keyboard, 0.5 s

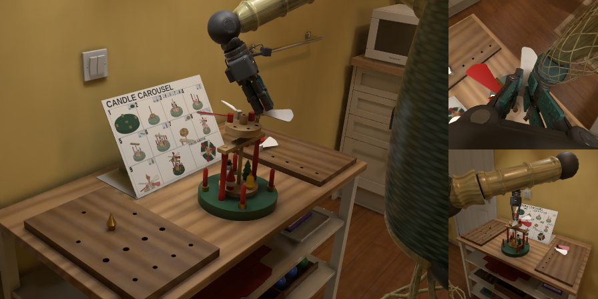R 131 448 1297, 51 86 -7, -15 1 -99, 13. Base. Camera 752, 2 41 91, 100 -6 0

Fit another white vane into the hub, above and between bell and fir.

> a1 f9 k1 e1 x13
